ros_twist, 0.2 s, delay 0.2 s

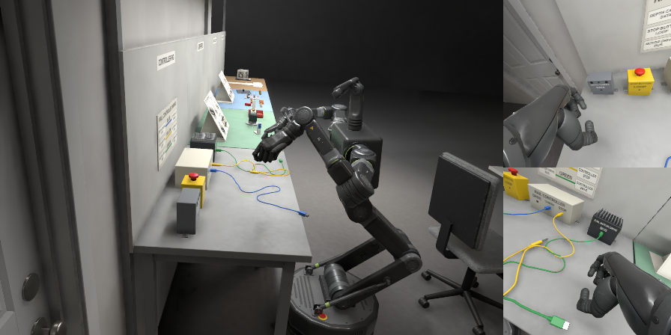R 383 -400 953, 1 33 -94, 99 10 5, 14, tips 17 26 106, 17 68 108, 6 43 75, -10 40 66, -21 39 60. L 453 359 1123, 20 -22 -95, -84 -54 -5, 14, tips 17 -26 106, 17 -68 108, 6 -43 74, -10 -40 66, -22 -39 59. Base. Camera 522 1639 1590, -2 -93 -36, -100 -1 7

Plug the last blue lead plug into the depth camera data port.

right_twist: {linear: {x: -0.001, y: -0.003, z: -0.001}, angular: {x: 0.00, y: 0.00, z: 0.00}}
right_gripper: {position: 0.014}
right_thumb: {thumb_x: 0.000, thumb_y: 0.000, thumb_z: 0.000}
right_index: {index_x: 0.000, index_y: 0.000, index_z: 0.000}
right_middle: {middle_x: 0.000, middle_y: 0.000, middle_z: 0.000}
right_ring: {ring_x: 0.000, ring_y: 0.000, ring_z: 0.000}
right_little: {little_x: 0.000, little_y: 0.000, little_z: 0.000}
left_twist: {linear: {x: -0.001, y: -0.003, z: 0.001}, angular: {x: 0.00, y: 0.00, z: 0.00}}
left_gripper: {position: 0.014}
left_thumb: {thumb_x: 0.000, thumb_y: 0.000, thumb_z: 0.000}
left_index: {index_x: 0.000, index_y: 0.000, index_z: 0.000}
left_middle: {middle_x: 0.000, middle_y: 0.000, middle_z: 0.000}
left_ring: {ring_x: 0.000, ring_y: 0.000, ring_z: 0.000}
left_little: {little_x: 0.000, little_y: 0.000, little_z: 0.000}
cmd_vel: {linear: {x: -0.025, y: 0.315}, angular: {z: 0.11}}
